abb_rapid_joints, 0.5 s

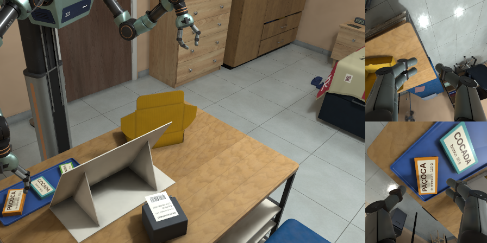R joints -11 67 53 76 -65 -66, 300 -739 78, 3 -4 -100, 86 50 0, 81, tips 0 -50 146, 12 49 147, -12 48 147. L joints 35 -1 101 5 -112 -137, 615 205 315, 40 -10 -91, 72 64 24, 37, tips 0 28 146, 12 -26 146, -12 -26 147. Torso joints 861. Base. Camera 1063 -1376 955, -23 80 -56, 94 32 7
T_ROB_R: MoveAbsJ [-10.6,66.6,53.3,76.2,-64.8,-66.2], vmax, fine, tool0;
T_ROB_R: g_MoveTo 81.3;
T_ROB_R: Set_thumb [0.0,-49.8,145.7];
T_ROB_R: Set_index [11.5,48.7,146.9];
T_ROB_R: Set_middle [-11.5,48.4,146.8];
T_ROB_L: MoveAbsJ [34.8,-1.4,100.9,5.0,-111.9,-137.4], vmax, fine, tool0;
T_ROB_L: g_MoveTo 36.5;
T_ROB_L: Set_thumb [0.0,27.8,145.9];
T_ROB_L: Set_index [11.5,-25.7,146.4];
T_ROB_L: Set_middle [-11.5,-26.0,146.7];
Set_torso [861.3];
Set_base [0.0,0.0,0.0];

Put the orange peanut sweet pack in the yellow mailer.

T_ROB_R: MoveAbsJ [-2.3,60.2,45.6,68.4,-65.0,-70.8], vmax, fine, tool0;
T_ROB_R: g_MoveTo 72.0;
T_ROB_R: Set_thumb [0.0,-44.8,145.7];
T_ROB_R: Set_index [11.5,44.7,146.9];
T_ROB_R: Set_middle [-11.5,43.4,146.8];
T_ROB_L: MoveAbsJ [34.9,-1.4,100.8,5.0,-111.9,-137.5], vmax, fine, tool0;
T_ROB_L: g_MoveTo 36.4;
T_ROB_L: Set_thumb [0.0,27.5,145.8];
T_ROB_L: Set_index [11.5,-25.8,146.3];
T_ROB_L: Set_middle [-11.5,-26.5,146.6];
Set_base [0.1,0.1,0.0];
